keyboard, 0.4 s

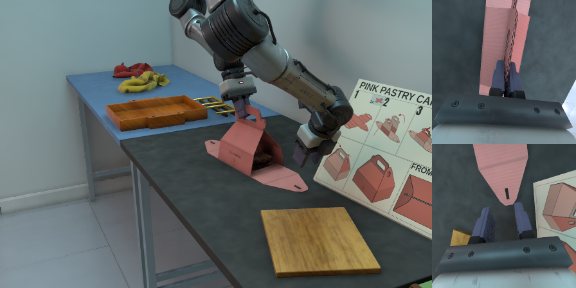R 215 455 1186, -25 87 43, 87 0 50, 35. L 72 406 1438, 24 88 -40, -87 0 -50, 5. Base. Camera 556, -1 33 94, 100 3 0

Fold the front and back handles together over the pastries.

R> d10 f60 s17 x22 L> x5
